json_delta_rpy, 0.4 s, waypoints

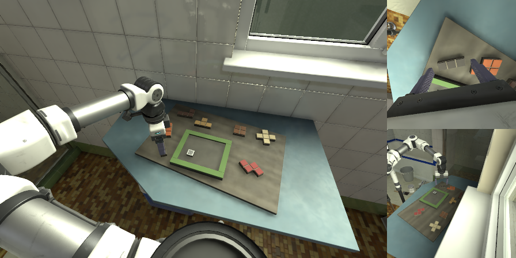R 615 225 58, 0 0 -100, 88 48 0, 89. Base. Camera 248 17 555, 67 15 -73, 21 -98 0

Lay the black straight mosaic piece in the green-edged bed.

{"arm": {"position": {"x": 0.9, "y": -3.6, "z": -22.6}, "rotation": {"roll": 0.0, "pitch": 0.0, "yaw": -0.5}}, "base": {"forward": -0.1, "left": -0.1, "turn_left": 0.0}}
